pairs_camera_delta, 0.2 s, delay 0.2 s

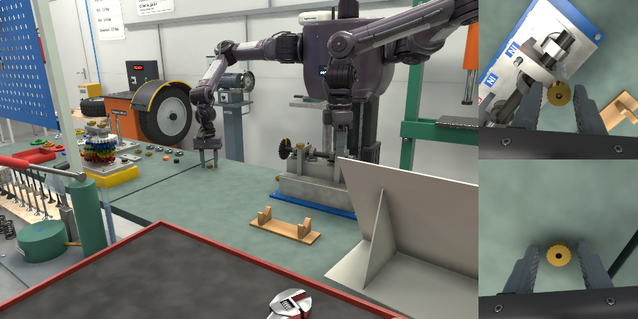R -122 22 1459, 5 95 32, -99 1 14, 42. L 285 -29 1017, 6 95 32, -5 32 -94, 33. Base. Camera 1360, -5 -95 -32

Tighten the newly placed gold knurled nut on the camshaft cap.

R: position x=+0 y=+0 z=+0 | L: position x=+0 y=+0 z=+0 rotation rx=+0.0 ry=+0.1 rz=+0.0 grip=-33 | base forward=+0 left=+0 turn_left=+0.0
